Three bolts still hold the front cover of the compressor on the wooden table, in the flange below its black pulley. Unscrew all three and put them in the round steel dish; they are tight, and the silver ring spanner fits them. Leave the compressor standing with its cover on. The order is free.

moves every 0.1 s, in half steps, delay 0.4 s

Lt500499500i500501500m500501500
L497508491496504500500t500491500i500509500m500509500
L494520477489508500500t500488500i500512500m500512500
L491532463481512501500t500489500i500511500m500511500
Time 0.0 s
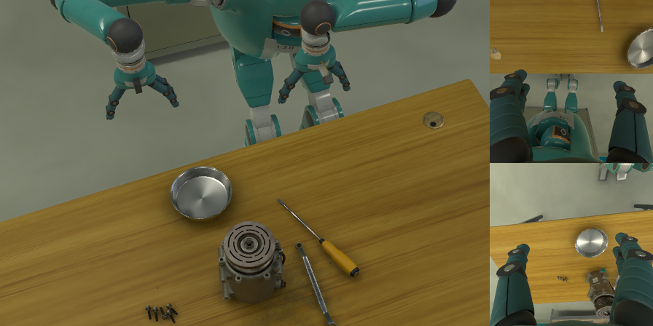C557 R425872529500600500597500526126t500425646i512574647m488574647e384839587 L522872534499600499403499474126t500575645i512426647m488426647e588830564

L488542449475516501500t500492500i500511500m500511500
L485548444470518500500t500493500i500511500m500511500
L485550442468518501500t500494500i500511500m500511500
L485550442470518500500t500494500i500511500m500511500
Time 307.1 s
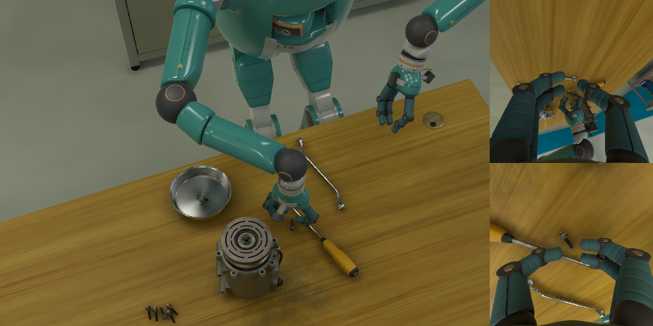C557 R506936488500600500411500547023t500479629i512519630m488519630e444870529 L569901531477588458544471415018t500518645i512483647m488483647e639831601

R492502495500464500500
R492502495500464500500
R494500496500470500500
R494500496500480500500
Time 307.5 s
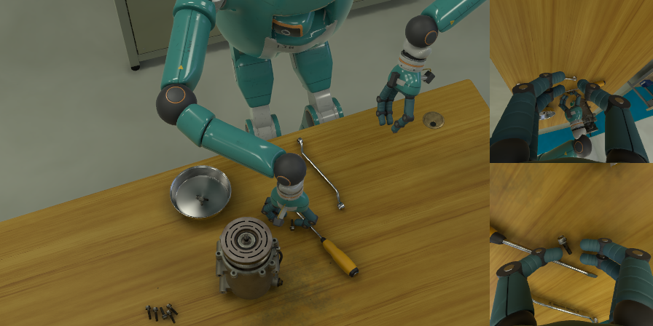C557 R505939488500600500406500535023t500479629i512519630m488519630e444872529 L569901531477588458544471415018t500518645i512483647m488483647e639831601

R497500497500490500500
hold
hold
hold
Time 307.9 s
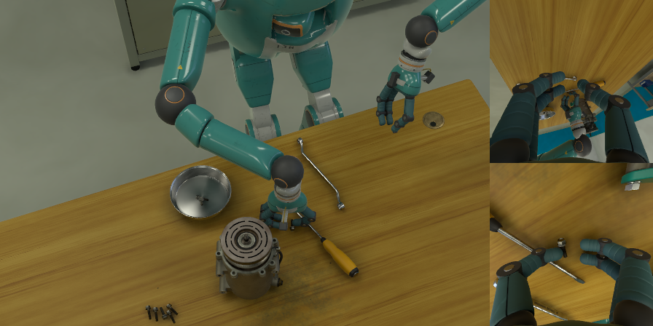C557 R503940487500600500401500512023t500479629i512519630m488519630e443872529 L569901531477588458544471415018t500518645i512483647m488483647e639831601

hold
hold
hold
hold
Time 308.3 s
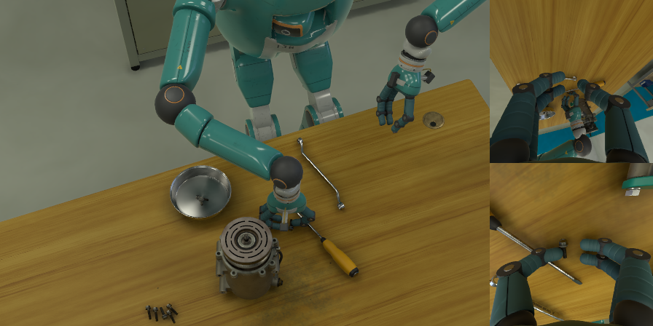C557 R503940486500600501400500509023t500479629i512519630m488519630e443872529 L569901531477588458544471415018t500518645i512483647m488483647e639831601

hold
hold
hold
hold
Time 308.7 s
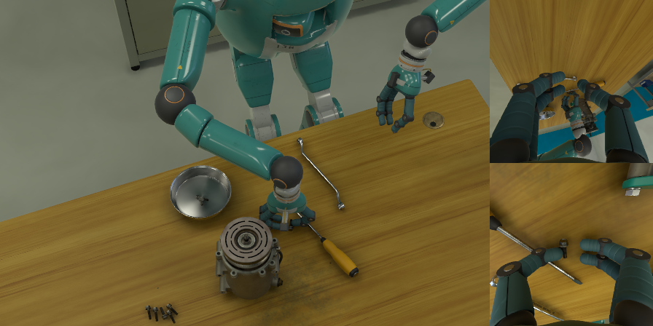C557 R503940486500600500400500509023t500479629i512519630m488519630e443872529 L569901531477588458544471415018t500518645i512483647m488483647e639831601

hold
hold
hold
R500504500
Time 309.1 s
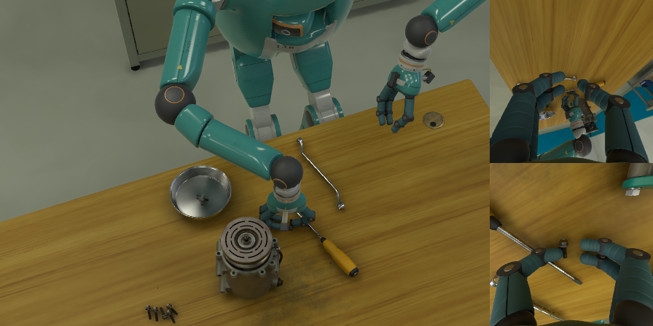C557 R503940486500600500400500509023t500479629i512519630m488519630e443872529 L569901531477588458544471415018t500518645i512483647m488483647e639831601

R500506500
R500506500
R500504500
R500504500
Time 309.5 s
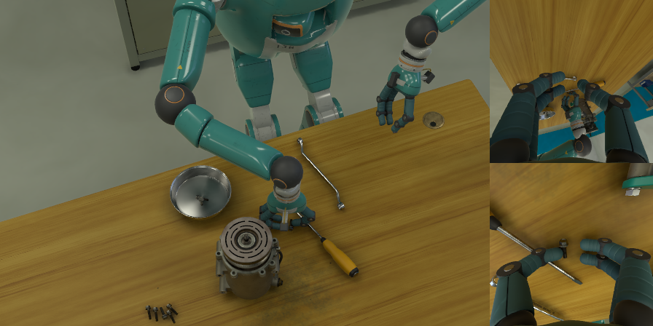C557 R503940486500600500400500509023t500479629i512519630m488519630e443872529 L569901531477588458544471415018t500518645i512483647m488483647e639831601

hold
hold
R500504500t500505500i500495500m500495500
hold
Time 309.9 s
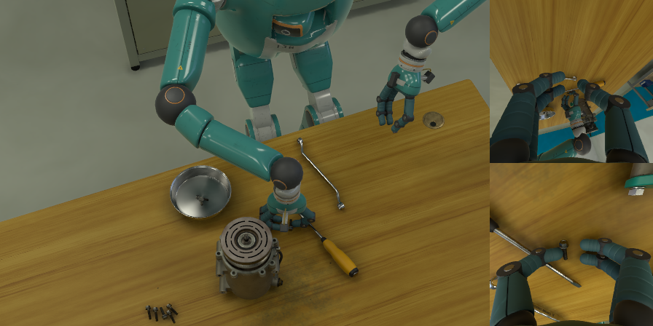C557 R503941486500600500400500509023t500479629i512519630m488519630e443872529 L569901531477588458544471415018t500518645i512483647m488483647e639831601

hold
R500502500t500503501i500496501m500496501
Ri500496501m500496501
Rt500503500i500496500m500495500
Rt500504500i500495500m500495500
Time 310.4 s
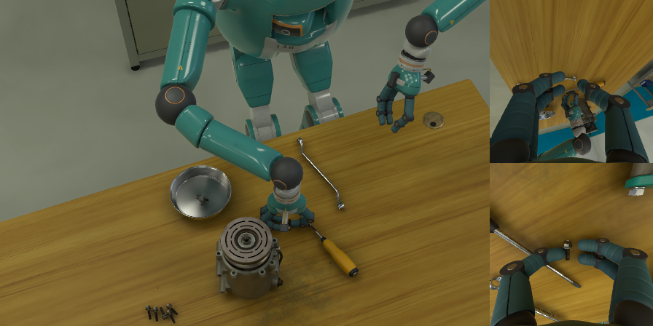C557 R503941486500600500400500509015t500483629i512516630m488516630e443872529 L569901531477588458544471415018t500518645i512483647m488483647e639831601

Rt500504500i500495500m500495500
Rt500504500i500495500m500495500
Rt500498500i500501500m500495500
Rt500501499i500499499m500499499
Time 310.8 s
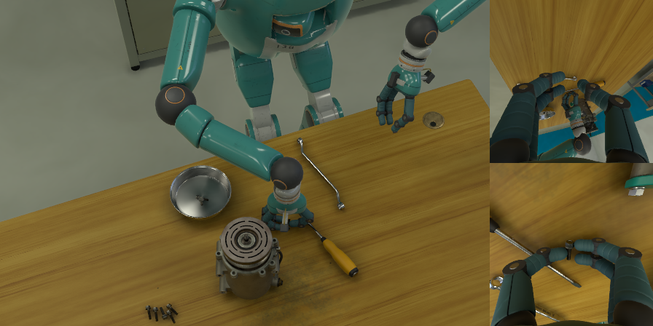C557 R503941486500600500400500509008t500486629i512512630m488511630e443872529 L569901531477588458544471415018t500518645i512483647m488483647e639831601

Rt500503497i500498498m500499498
Rt500504498m500500499
Ri500497499
hold
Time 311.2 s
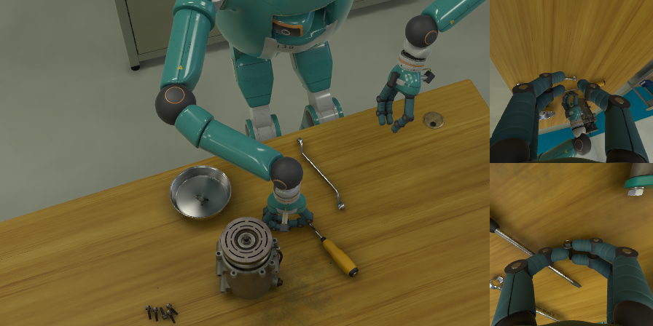C557 R503941486500600500400500509004t500487630i512510631m488507631e443872529 L569901531477588458544471415018t500518645i512483647m488483647e639831601

hold
hold
hold
hold
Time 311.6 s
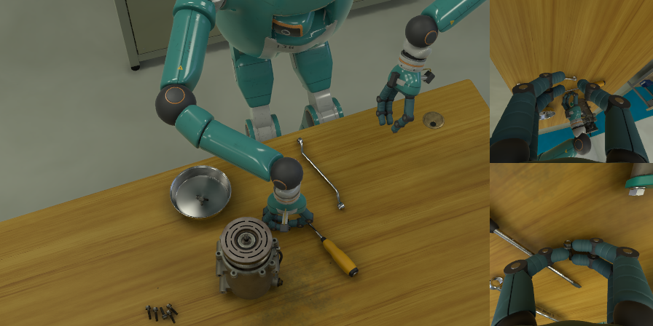C557 R503941486500600500400500509003t500488629i512509630m488507630e443872529 L569901531477588458544471415018t500518645i512483647m488483647e639831601

R500504500
hold
R500502500
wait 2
R500494500
R498490501
R496486501
R493488503
R485490506
R476494511
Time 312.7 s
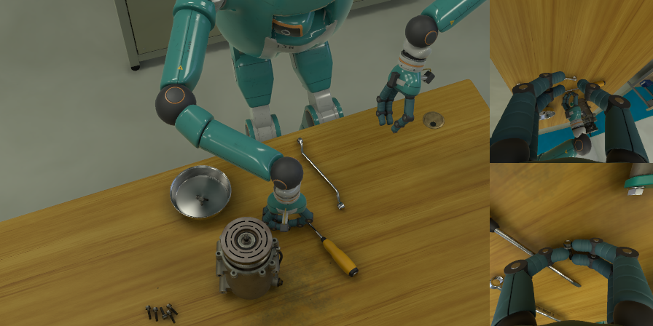C557 R503940486500600501400500509003t500488629i512509630m488508630e443872529 L569901531477588458544471415018t500518645i512483647m488483647e639831601

R471498513
R471500513
R474500510
R481500507
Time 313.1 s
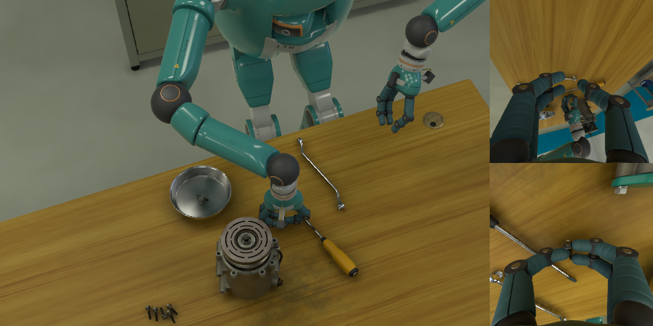C557 R500938487500600500400500509003t500488629i512509630m488508630e441871530 L569901531477588458544471415018t500518645i512483647m488483647e639831601

R491500503
hold
hold
R488482509
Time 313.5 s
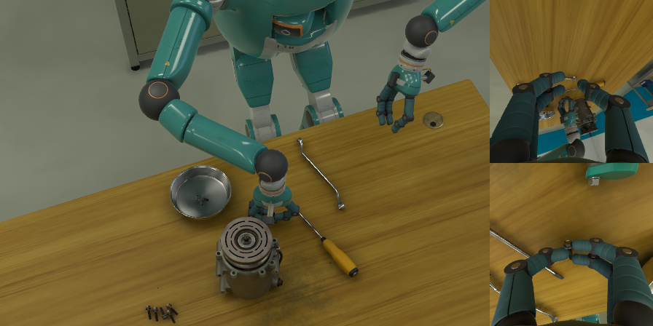C557 R494938490500600500400500509003t500488629i512509630m488508630e434870531 L569901531477588458544471415018t500518645i512483647m488483647e639831601

R475460518
R459442528500502500500
R447438537504504500500
R432454540508514499500t500502499m500498499
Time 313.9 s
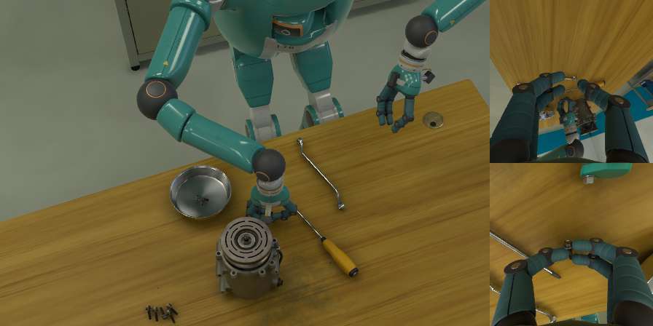C557 R493937490500600501400500509003t500488629i512509630m488508630e433870532 L569901531477588458544471415018t500518645i512483647m488483647e639831601

R419476541514522497500
R413492541516528496500
R415498540518530496500
R417502540518530496500
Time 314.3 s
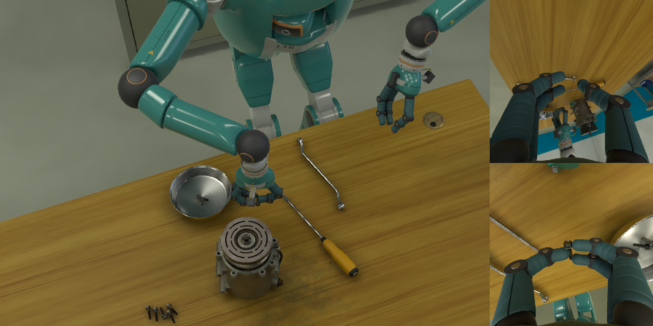C557 R484925497500600502401500512003t500488629i512509630m488508630e423863535 L569901531477588458544471415018t500518645i512483647m488483647e639831601

R422508537516526496500
R441520526511520496500
R465532515506512498500
R483542506504506500500
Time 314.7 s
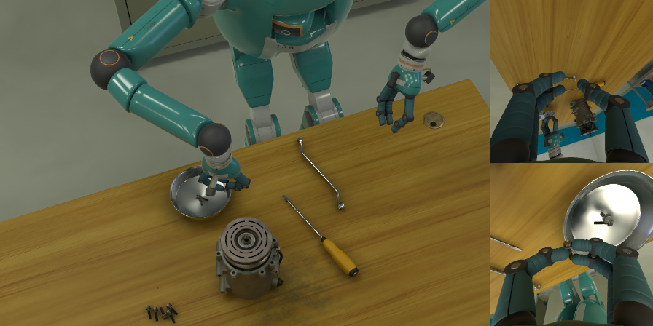C557 R465923506505599513406501533003t500488629i512509630m488508630e408859546 L569901531477588458544471415018t500518645i512483647m488483647e639831601

R494546502
R500544500e504510494
R501536502
R500520500
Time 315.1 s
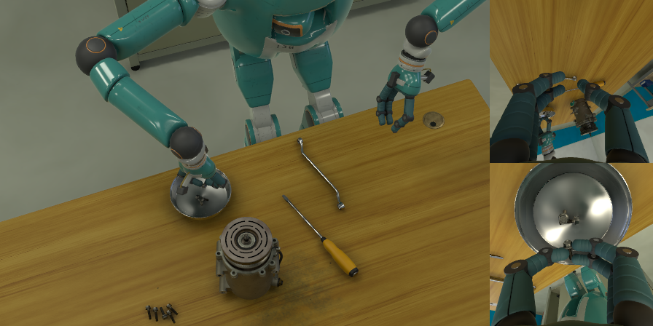C557 R454928512509598518411500545003t500488629i512509630m488508630e399857554 L569901531477588458544471415018t500518645i512483647m488483647e639831601

hold
hold
hold
R500502500t500501499i500499500m500499499
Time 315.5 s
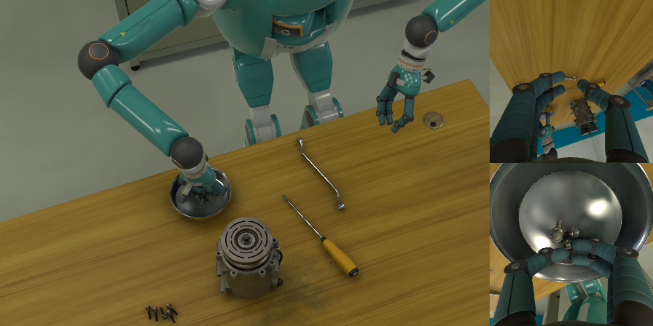C557 R454937512509598519411499545003t500488629i512509629m488508630e400859553 L569901531477588458544471415018t500518645i512483647m488483647e639831601

R500498500t500501500i500500501m500499500
Rt500499500i500502500m500502500
R499498498t500497500i500503500m500503500
Rt500496500i500504500m500505500
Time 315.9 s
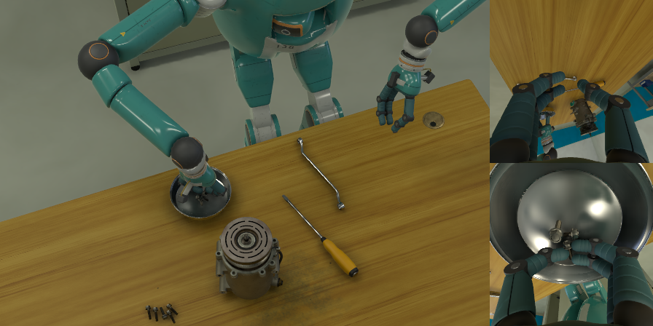C557 R454937512509598519411499545003t500488629i512508629m488508630e400859553 L569901531477588458544471415018t500518645i512483647m488483647e639831601

Rt500495500i500506500m500508500
hold
Ri500504501
hold
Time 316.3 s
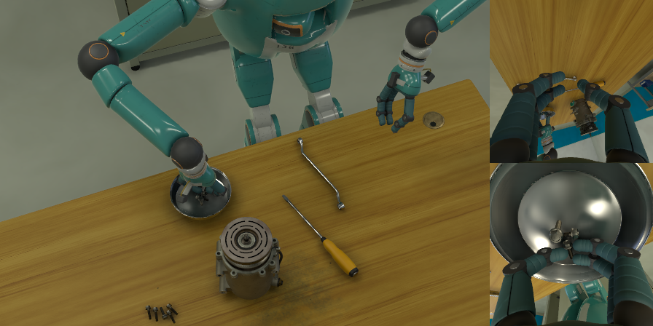C557 R454936512509598519411499545007t500486629i512511629m488509630e400859553 L569901531477588458544471415018t500518645i512483647m488483647e639831601

hold
R499474498
R500446496
R511424500
R524418508
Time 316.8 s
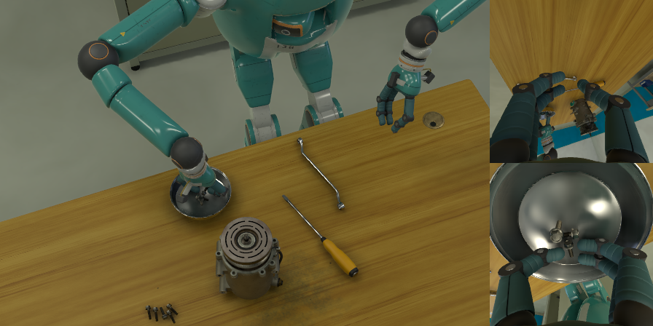C557 R454936512509598519411499545017t500482629i512516630m488516630e400859553 L569901531477588458544471415018t500518645i512483647m488483647e639831601

R529430510
R525452510500500500500
R515476507
hold
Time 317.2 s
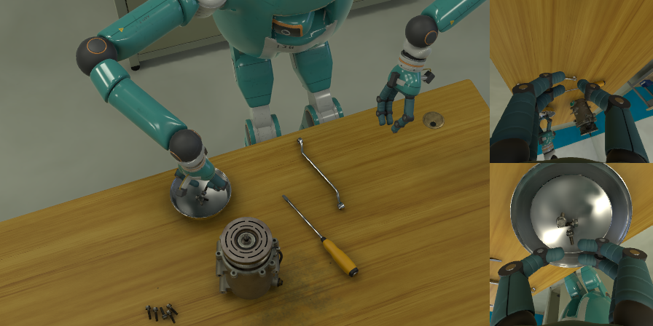C557 R455926512509598519411500545018t500482629i512516630m488517630e399856554 L569901531477588458544471415018t500518645i512483647m488483647e639831601

hold
hold
Rt500498503i500503503m500502503
Rt500487512i500514512m500514512
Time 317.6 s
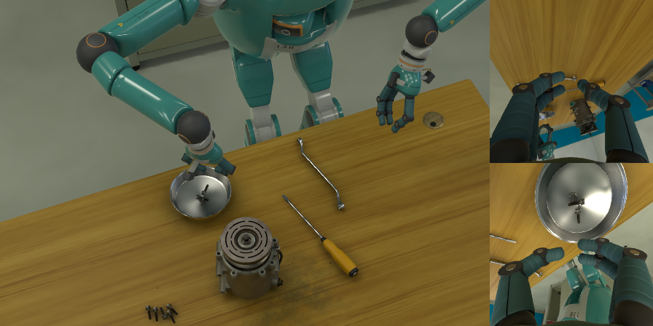C557 R460915514509598519411500545018t500482629i512516630m488517630e400853553 L569901531477588458544471415018t500518645i512483647m488483647e639831601

Rt500466518i500535518m500535518
R500500500t500451514i500544514m500544514
Rt500461506i500539505m500539505
Rt500476499i500523499
Rt500488497i500515498m500515498
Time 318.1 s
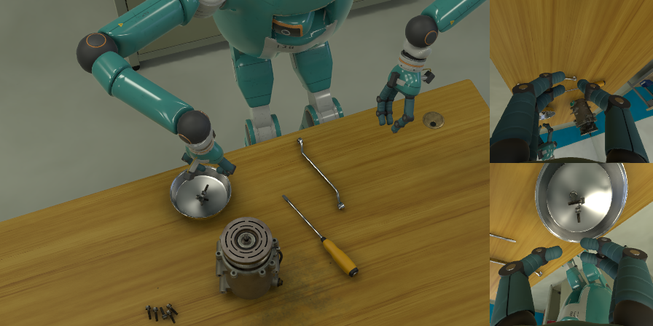C557 R460915514509598519411500545033t500475637i512524638m488524638e400853553 L569901531477588458544471415018t500518645i512483647m488483647e639831601

Rt500494498i500508498
hold
R510500503498494501500t500508499i500491499m500490499
R527500509496486500500t500512500i500488500m500488500
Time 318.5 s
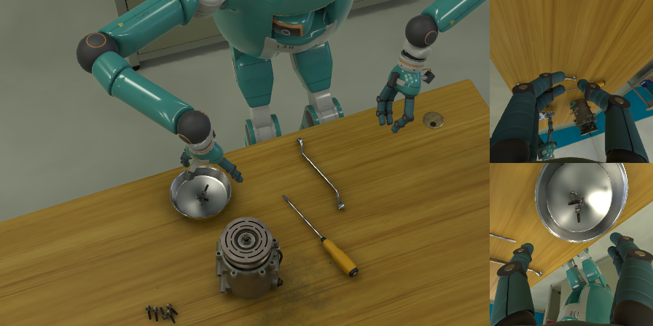C557 R460915514509598519411500545121t500429647i512568648m488568648e400853553 L569901531477588458544471415018t500518645i512483647m488483647e639831601

R543502514491476499500t500511500i500489500m500490500
R554502518489470500500t500509500i500489500m500490500
R559502521489466500500t500507500i500489500m500489500
R561502520489466500500t500506500i500489500m500490500e532504471
